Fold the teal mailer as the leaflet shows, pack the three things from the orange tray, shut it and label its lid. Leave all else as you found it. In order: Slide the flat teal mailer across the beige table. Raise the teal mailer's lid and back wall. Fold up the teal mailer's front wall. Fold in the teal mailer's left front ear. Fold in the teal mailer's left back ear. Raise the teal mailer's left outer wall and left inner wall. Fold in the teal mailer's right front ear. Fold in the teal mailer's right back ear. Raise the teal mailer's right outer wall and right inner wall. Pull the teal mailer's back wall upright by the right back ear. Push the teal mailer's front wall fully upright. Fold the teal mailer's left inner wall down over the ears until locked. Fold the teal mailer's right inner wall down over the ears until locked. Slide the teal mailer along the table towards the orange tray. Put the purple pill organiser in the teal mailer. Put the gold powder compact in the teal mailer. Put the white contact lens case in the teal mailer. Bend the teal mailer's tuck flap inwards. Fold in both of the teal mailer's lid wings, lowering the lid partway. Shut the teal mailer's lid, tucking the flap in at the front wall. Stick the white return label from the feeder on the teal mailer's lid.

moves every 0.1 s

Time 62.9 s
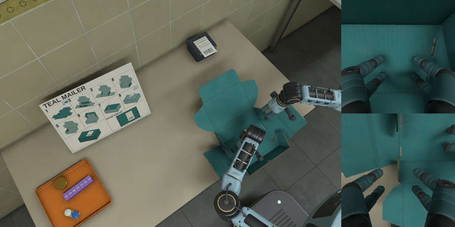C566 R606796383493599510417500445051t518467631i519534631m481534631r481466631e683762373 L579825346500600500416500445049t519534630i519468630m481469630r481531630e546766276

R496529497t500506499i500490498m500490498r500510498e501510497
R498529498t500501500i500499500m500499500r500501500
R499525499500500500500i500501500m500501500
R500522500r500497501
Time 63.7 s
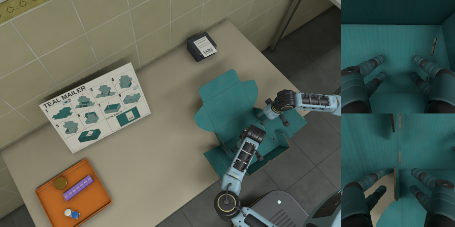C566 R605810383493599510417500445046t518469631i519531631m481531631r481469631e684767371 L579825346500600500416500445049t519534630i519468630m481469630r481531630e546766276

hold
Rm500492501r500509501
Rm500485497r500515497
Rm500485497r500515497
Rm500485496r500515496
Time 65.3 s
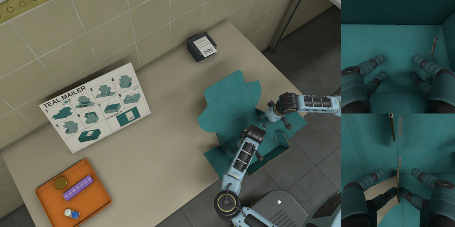C566 R608810379493599510417500445046t518469631i519531631m481507625r481493625e687768371 L579825346500600500416500445049t519534630i519468630m481469630r481531630e546766276

R511510480
R511513481 L499507499
R510516482 L499491499
R509518485 L498471499
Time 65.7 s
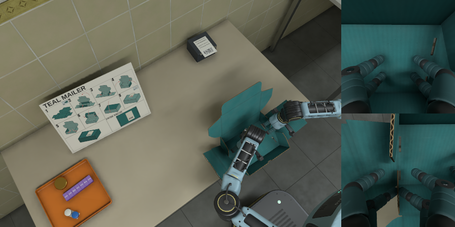C566 R612814372493599511417500445046t518469631i519531631m481507625r481493625e691771371 L578824346500600500416500445052t519535631i519467631m481467631r481533631e546766276

R506513490 L498450500
R503506495 L499440499t500501500i500498500m500497500r500503500
R501501499 L505448495t500501500i500498500m500498500r500502500
L512463490501500499500
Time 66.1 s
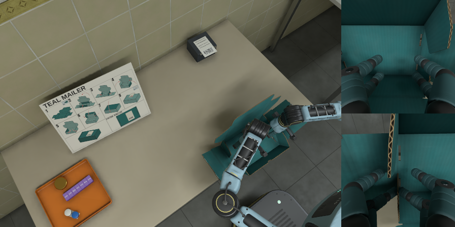C566 R613817370493599510417500445046t518469631i519531631m481507625r481493625e693772370 L578806345500600501417501445056t519536631i519464631m481464631r481536631e544759277

L525482481504499498500e494496493
L538496472507498496500e492504487
L551504461510498495500
L560506455511498494500
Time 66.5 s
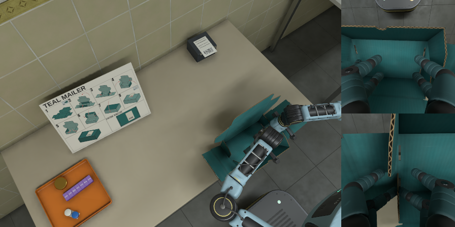C566 R613817370493599510417500445046t518469631i519531631m481507625r481493625e693772370 L590802337503600509418508444057t519537631i519463631m481463631r481537631e542759273

L561504455511498494500
L555504459509498494500
L541513470507498495500
L527526481
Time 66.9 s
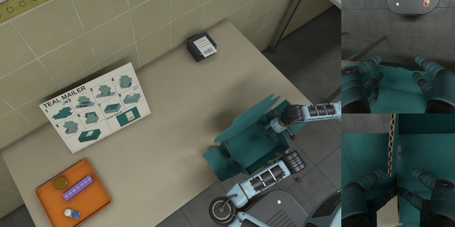C566 R613817370493599510417500445046t518469631i519531631m481507625r481493625e693772370 L608803324508597521420519443057t519537631i519463631m481463631r481537631e542765271

L513538490502500498500
L503542497
L495532506
L490518514
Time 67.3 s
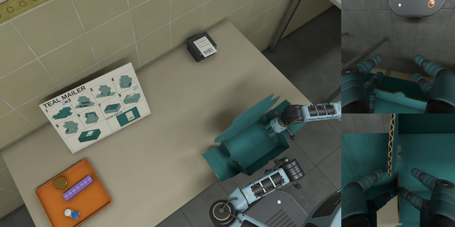C566 R613817370493599510417500445046t518469631i519531631m481507625r481493625e693772370 L613816322510597523420522443057t519537631i519463631m481463631r481537631e543771268

L488503519
L487496521
L487493520
L488494518
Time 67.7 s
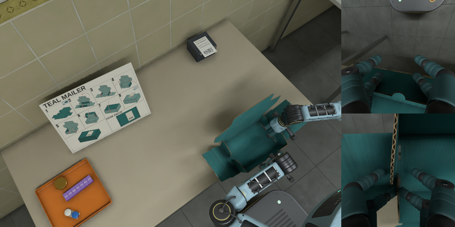C566 R613817370493599510417500445046t518469631i519531631m481507625r481493625e693772370 L608818329510597523420522444057t519537631i519463631m481463631r481537631e543770269

L492496512
hold
Lm500499500
L500499500
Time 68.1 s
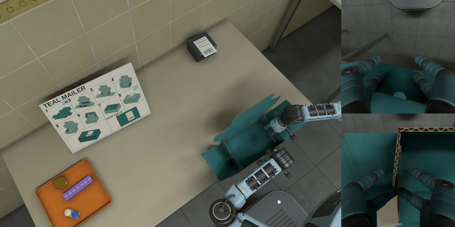C566 R613817370493599510417500445046t518469631i519531631m481507625r481493625e693772370 L606817332510597523420522444057t519537631i519463631m481464631r481537631e543769269

hold
Rt500508500i500491500 Lm500498500
Rt500514501i500492501
Rt500520496i500485496
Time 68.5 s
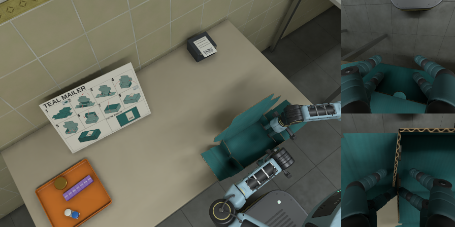C566 R613817370493599510417500445034t518476631i519526631m481507625r481493625e693772370 L605817332510597524420522444057t519537631i519463631m481464631r481537631e543769269

Rt500521494i500485496 Lm500497500
Rt500521492i500486495
Rt500517493i500486494
Rt500516494i500487494
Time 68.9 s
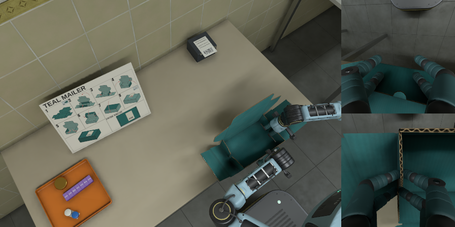C566 R613817370493599510417500445000t518498625i519513628m481507625r481493625e693772370 L605817333510597524420522444057t519537631i519463631m481463631r481537631e543769269

Rt500516492
Rt500517490 Lm500497500
hold
hold
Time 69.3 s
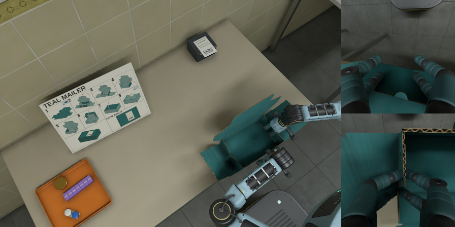C566 R613817370493599510417500445000t518503625i519516628m481507625r481493625e693772370 L605817333510597524420522444057t519537631i519463631m481462631r481537631e543769269

Lt500501500m500501500r500501500
Lt500505501i500495501m500496501r500506501
Lt500515502i500485502m500486502r500515502
Lt500523501i500476501m500479501r500523501
Lt500522499i500476499m500478500r500523499
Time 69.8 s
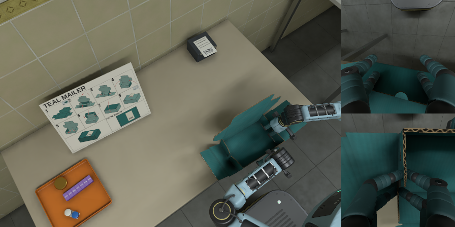C566 R613817370493599510417500445000t518503625i519516628m481507625r481493625e693772370 L606817333510597524420522444085t519551633i519450633m481452633r481550633e543769269

Lt500515498m500482498r500516498
hold
Lm500491497r500504499
Lm500492498
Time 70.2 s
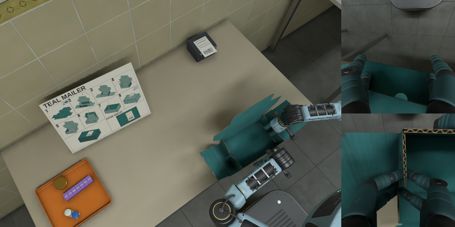C566 R613817370493599510417500445000t518503625i519516628m481507625r481493625e693772370 L605817332510597523420522444112t519566631i519435631m481437632r481565631e543769269

L500496497t500493500i500506500m500503499r500493500
L498485487t500488500i500511500m500510500r500488500
L492473476t500489500i500511500r500489500
L474468471502501494500t500489499i500510499m500510499r500489499
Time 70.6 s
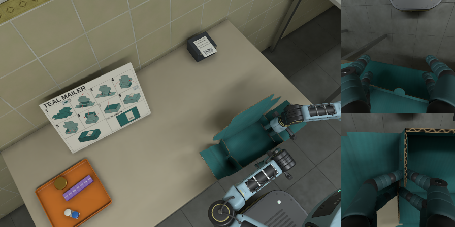C566 R613817370493599510417500445000t518503625i519516628m481507625r481493625e693772370 L605812329510597524420522444095t519555631i519444632m481443632r481556632e541767267

L455469472505502488500t500489499i500510499m500510499r500489499e469480428
L438470472507503482500t500489495i500511498m500510500r500489496
L431470471508504480500t500487487i500512490m500511492r500487488
L429469471509504479500t500494491i500515485m500512488r500492491
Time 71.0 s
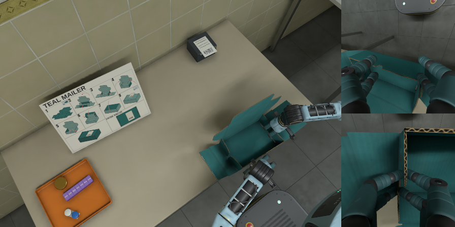C566 R613817370493599510417500445000t518503625i519517628m481507625r481493625e693772370 L586801319528591530424541449067t519540626i519457629m481455630r481542627e532760237

L428471474509504479500t500495492i500505491m500507491r500495492
L425478480510504479500t500495494i500505493m500505492r500495493
L421487488510504479500t500495496i500503496m500506494r500495495
L417497496511503479500t500495499i500509497m500509497r500492498
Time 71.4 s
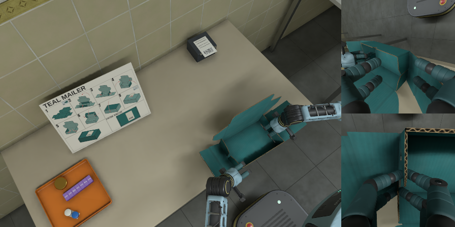C566 R613817370493599510417500445000t518503625i519517628m481507625r481493625e693772370 L560793311552576538436564459051t519533616i519466618m481465619r481534618e535752214

L417505501511503479500t500499500i500500499m500502499r500499500
L425513503510503481500i500500499m500501498r500500498
L438521505508502485500t500501499r500501498
L460535509505501491500e497523538
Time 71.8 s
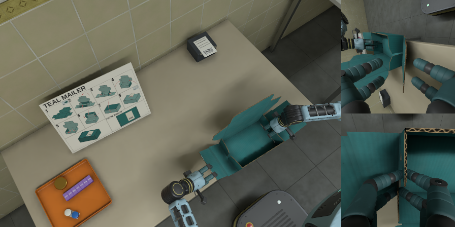C566 R613817370493599510417500445000t518503625i519517628m481507625r481493625e693772370 L533796312570556544452583470047t519532616i519468616m481468616r481532616e534758222

L479548513503500496500e499521536
L491555513e502522532
L498550513
L514527515
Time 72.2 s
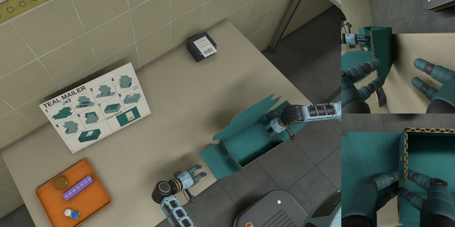C566 R613817370493599510417500445000t518503625i519517628m481507625r481493625e693772370 L527813316573552545456586473048t519532616i519468616m481468616r481532615e534766234

L529503518
L538489520
L539486521
L538487522
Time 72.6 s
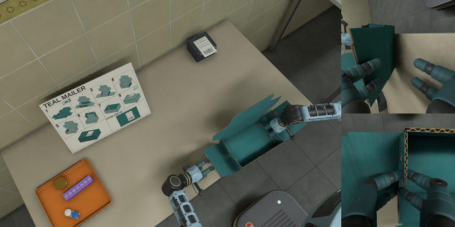C566 R613817370493599510417500445000t518503625i519517628m481507625r481493625e693772370 L538813323572553545455585473048t519532616i519468616m481468616r481532615e534767233

L537488522
L536488521e499499507
L537488521e499499509
L538489522e500500511
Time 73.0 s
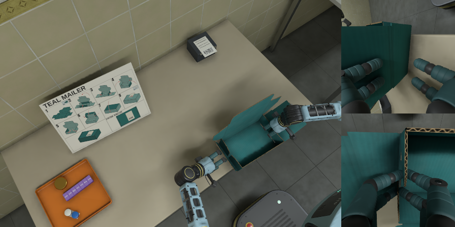C566 R613817370493599510417500445000t518503625i519517628m481507625r481493625e693772370 L551809331572553545455585473047t519532616i519468616m481468616r481532615e534767234

L538492522499500502500e500501514
L536497520495500507500
L531503517492500514500i500499500
L522506512489500518500m500499500
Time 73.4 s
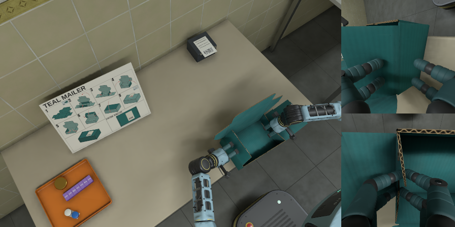C566 R613817370493599510417500445000t518503625i519517628m481507625r481493625e693772370 L563808339568560542449580468047t519532616i519469615m481469615r481532615e534766240

L515507508488500521500i500498501
L509508505487500521500m500498501
L507508503487500522500i500497501
L505509502487500522500m500498501
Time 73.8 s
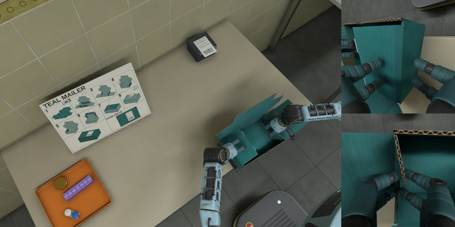C566 R613817370493599510417500445000t518503625i519517628m481507625r481493625e693772370 L567811341551581531431559458047t519532616i519468615m481468615r481532615e533762248

L503510501487500522500i500498501
L502510500487500521500e504486528
L501509500487500521500
L501508500487499522500
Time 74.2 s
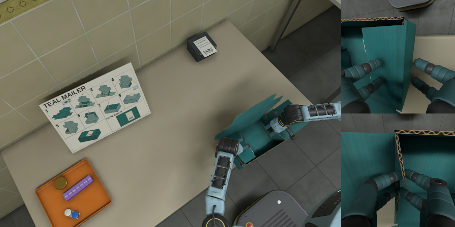C566 R613817370493599510417500445000t518503625i519517628m481507625r481493625e693772370 L567814341528595517419532451048t519532616i519467616m481468616r481532615e534758258

L501508500487500522500
L500514499488500521500
L499520498490500518500
L499525498
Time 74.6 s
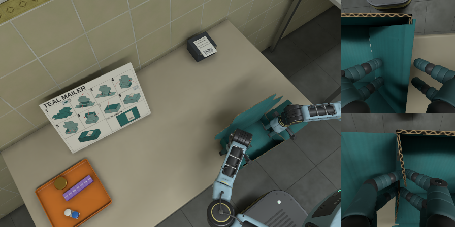C566 R613817370493599510417500445000t518503625i519517628m481507625r481493625e693772370 L567819341503600502415504448048t519532616i519467616m481468616r481532615e538755268

R500500499 L499524498498500504500
L499517498500500500500
hold
Li500500499
